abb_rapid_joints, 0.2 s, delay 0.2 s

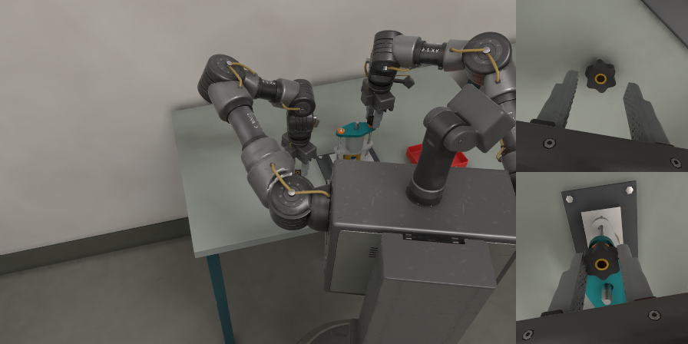R joints 119 -11 -113 74 -70 35 60, 528 49 196, 0 0 -100, -90 -43 0, 31. L joints 109 37 -123 121 -64 2 127, 449 265 46, 0 0 -100, -69 -72 0, 48. Torso joints 683. Base. Camera -578 223 1172, 66 11 -74, 12 -99 -4
T_ROB_R: MoveAbsJ [118.8,-11.0,-112.8,73.8,-70.1,35.1,59.8], vmax, fine, tool0;
T_ROB_R: g_MoveTo 31.5;
T_ROB_L: MoveAbsJ [108.6,36.6,-123.2,121.0,-63.6,1.9,126.5], vmax, fine, tool0;
T_ROB_L: g_MoveTo 47.5;
Set_torso [682.5];
Set_base [0.0,0.0,0.0];

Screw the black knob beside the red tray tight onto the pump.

T_ROB_R: MoveAbsJ [118.1,-11.1,-111.9,73.1,-71.3,34.2,114.1], vmax, fine, tool0;
T_ROB_R: g_MoveTo 22.5;
T_ROB_L: MoveAbsJ [108.4,36.7,-123.3,120.9,-63.6,1.7,126.4], vmax, fine, tool0;
Set_torso [683.6];
